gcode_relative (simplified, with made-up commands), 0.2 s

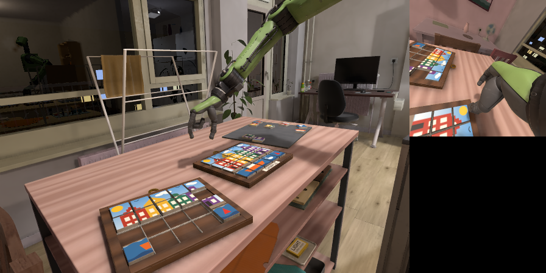R 365 -570 118, 21 13 -97, 90 -42 14, 34, tips 15 13 125, 15 80 125, 6 43 74, -10 40 66. Base. Camera 801 37 335, -57 -77 -29, -79 61 -5

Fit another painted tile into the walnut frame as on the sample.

G91 G1 X-0.6 Y0.2 Z-0.4 A0.0 B0.0 C0.0 S34.6
M100 (base) 0.0 0.0 -6.9
